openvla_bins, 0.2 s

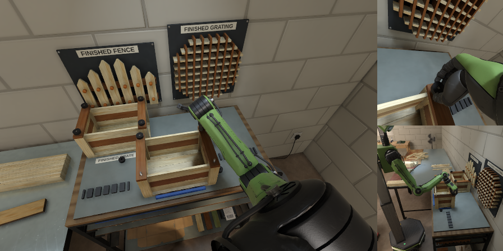R 66 0 809, -8 66 74, 48 -63 61, 22, tips 14 27 124, 25 65 126, 6 63 124, -10 42 56. Base. Head -35 47. Camera 1632, 0 -68 -73

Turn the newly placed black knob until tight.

128 128 128 132 135 153 18 128 128 128 128 128 128 128 128 128 128 128 128 128 128 128 128 128
